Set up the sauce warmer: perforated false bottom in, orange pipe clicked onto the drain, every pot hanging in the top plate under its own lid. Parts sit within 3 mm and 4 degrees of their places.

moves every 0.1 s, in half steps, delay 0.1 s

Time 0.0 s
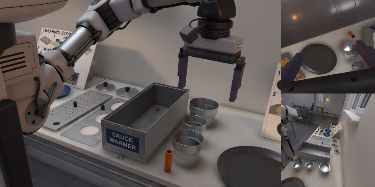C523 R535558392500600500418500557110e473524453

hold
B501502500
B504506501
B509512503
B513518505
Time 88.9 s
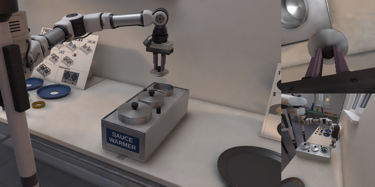C523 R520596541504600508412500548022e427550543

R513496398507500497500
R513498405507500497500
R510502426
R507506453501500498500
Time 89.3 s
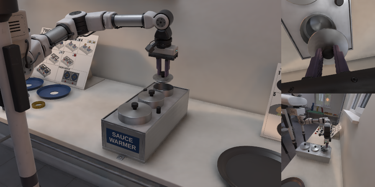C523 R522596520506599512412500548022e432547540

R505506477
hold
hold
hold
R498510499
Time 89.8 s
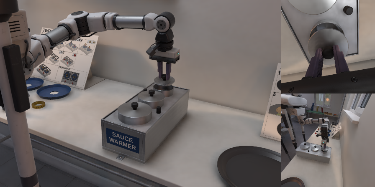C523 R523597516507599512412500548022e434547539

R498518496502500501500
R499522497
R499518497
R498512496
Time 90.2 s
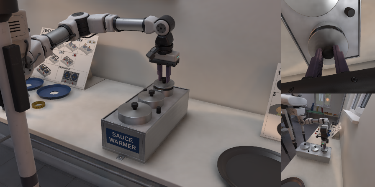C523 R523600516506599513412499548022e434548539

R495506492
R495502492497500501500
R497504493493500503500
R500504500489500507500
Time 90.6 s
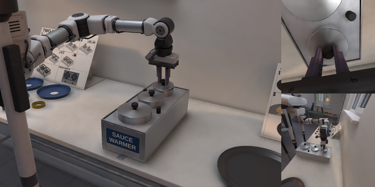C523 R522601514506599512412500548022e434549540

R502506501486500508500
R502506501486500508500
R502504501490500505500
R501504503493500503500
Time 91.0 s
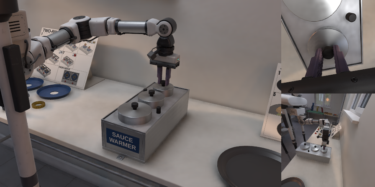C523 R522603515500600502412499548022e435552540

R502502504
hold
R502500501
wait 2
R500500500500500500518
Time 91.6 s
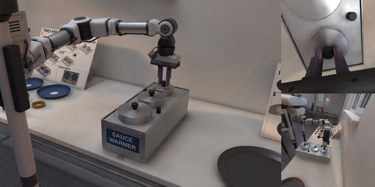C523 R523603515500600500412500548022e436553539

hold
hold
hold
hold
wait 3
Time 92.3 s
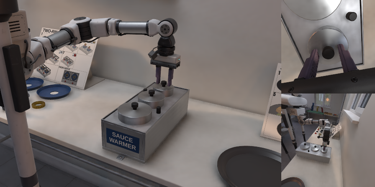C523 R523603515500600500412500548040e436553539

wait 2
R500478500
R498454499500500500513
R490432485
R483426466498500499537
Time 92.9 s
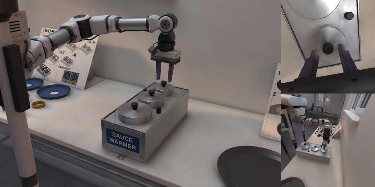C523 R522597515500600500412500548040e436551539

R472428446
R463438433500500500540
R461446430500500500540
R463452433500500500537
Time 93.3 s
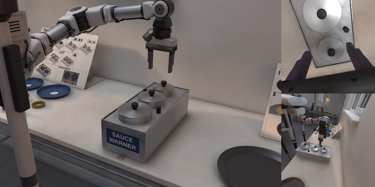C523 R516583503500600500412500548080e434543538

R472462446
R479472462499500502500
R489486479
hold
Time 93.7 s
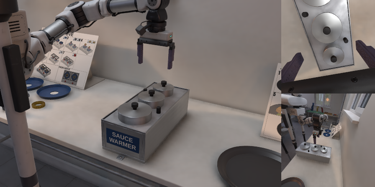C523 R511576493500600500412500548110e433538537

hold
hold
hold
hold
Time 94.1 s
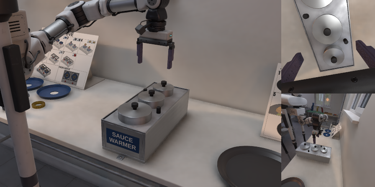C523 R511576493500600500412500548110e434537537

hold
hold
hold
hold
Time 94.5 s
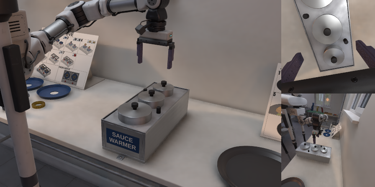C523 R511576493500600500412500548110e434537537

done
